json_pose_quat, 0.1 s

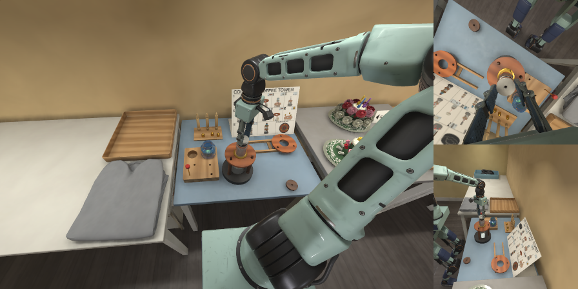R 436 -19 282, 0 0 -100, -73 68 0, 46. Base. Camera -3 129 763, 64 -5 -76, -8 -100 0
{"arm": {"position": [0.436, -0.019, 0.282], "rotation": [0.002, 0.401, -0.916, 0.001], "gripper": 0.046}, "base": [0.000, 0.000, 0.000]}

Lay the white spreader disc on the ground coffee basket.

{"arm": {"position": [0.436, -0.019, 0.277], "rotation": [0.004, 0.401, -0.916, 0.005], "gripper": 0.042}}
